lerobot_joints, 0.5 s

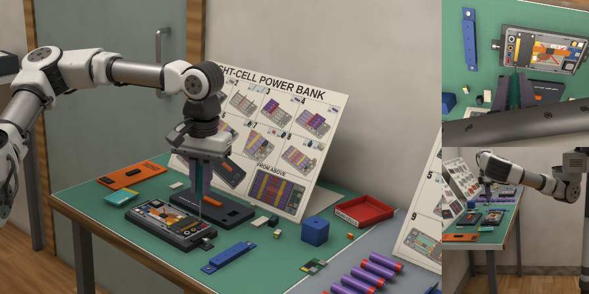R joints -57 110 77 114 67 93 -97, 659 -34 956, 0 0 -100, -59 81 0, 14. Torso joints 538. Base. Camera 132 -912 1466, 51 77 -38, 84 -53 3
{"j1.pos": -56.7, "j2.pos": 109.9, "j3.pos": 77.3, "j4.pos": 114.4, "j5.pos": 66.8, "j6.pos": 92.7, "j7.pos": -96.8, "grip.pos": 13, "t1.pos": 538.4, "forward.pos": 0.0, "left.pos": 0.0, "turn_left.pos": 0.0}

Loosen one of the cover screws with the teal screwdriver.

{"j1.pos": -55.8, "j2.pos": 103.0, "j3.pos": 72.6, "j4.pos": 114.5, "j5.pos": 70.7, "j6.pos": 99.7, "j7.pos": -47.8, "grip.pos": 0, "t1.pos": 538.0, "forward.pos": 0.1, "left.pos": 0.0, "turn_left.pos": 0.0}
